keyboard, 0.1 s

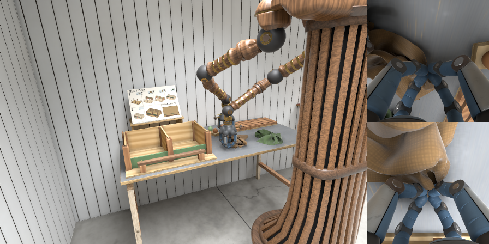R 301 667 1443, 0 100 0, -48 0 -88, 5, tips 0 -13 173, 11 1 173, 1 12 174, -11 -2 173. L 324 614 1616, 0 100 0, -95 1 32, 7, tips 0 13 173, 9 -3 172, 0 -13 172, -11 2 172. Base. Camera 683, -2 30 96, 100 7 0

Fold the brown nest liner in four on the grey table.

R> r3 s1 x5 L> x7
